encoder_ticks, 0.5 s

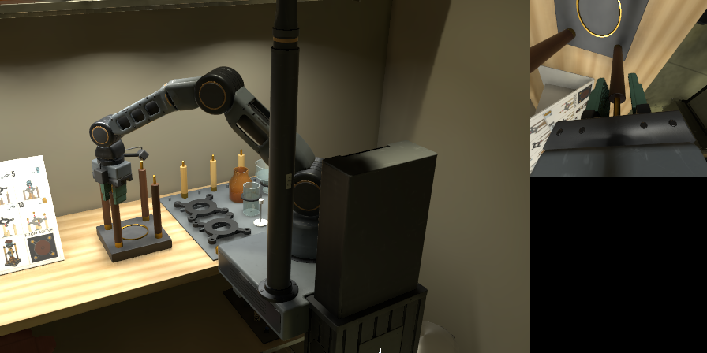R joints -42 41 79 0 60 106, 461 364 191, 0 0 -100, -90 -44 0, 30. Torso joints 588. Base. Camera -929 735 880, 78 -47 -41, -51 -86 2
1568,2513,2948,2048,2732,3253,30,588,0,0,2048

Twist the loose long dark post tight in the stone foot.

1567,2513,2948,2048,2731,2494,30,588,0,0,2048
